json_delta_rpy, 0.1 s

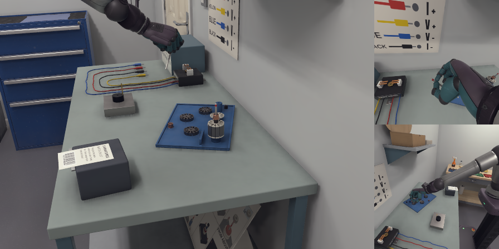R 717 214 178, 36 39 -85, 83 -54 11, 0, tips 18 37 106, 19 52 108, 7 45 64, -10 42 58, -22 41 52. Base. Camera 386 -955 469, 27 86 -42, 95 -32 -4

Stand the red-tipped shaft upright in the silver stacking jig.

{"arm": {"position": {"x": -12.2, "y": 0.3, "z": 1.0}, "rotation": {"roll": 3.2, "pitch": -2.0, "yaw": -0.9}}}
